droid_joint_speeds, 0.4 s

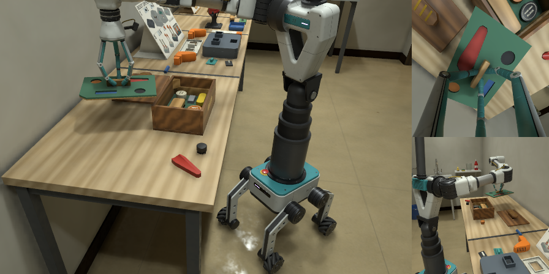R joints 107 37 -86 83 96 -100 -17, 697 -220 167, 1 0 -100, 44 90 0, 17, tips 0 -12 200, 14 9 200, -14 10 200. Torso joints 250. Base. Camera 1061 794 633, -49 -68 -55, -82 58 2

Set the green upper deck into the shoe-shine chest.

[0.10, 0.19, 0.03, 0.50, 0.17, -0.03, 1.41, 0.99, 0.000, 0.000, 0.000, 0.000, 0.000, 0.000, 0.000, 0.000, 0.000, 0.001, 0.000, 0.000, 0.000]
